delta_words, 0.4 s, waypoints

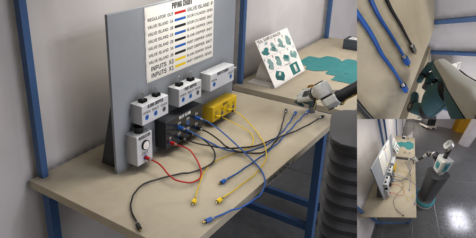R 634 928 2254, 40 72 57, -82 0 58, 12, tips 18 28 106, 17 66 108, 7 43 74, -10 40 66, -21 39 59. Base. Camera 963, 0 40 92, 100 1 0

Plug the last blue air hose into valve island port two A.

R right 2 down 35 away 3 tipaway 0 open 1t500500500i500500500m500500500l500500500 B500500500
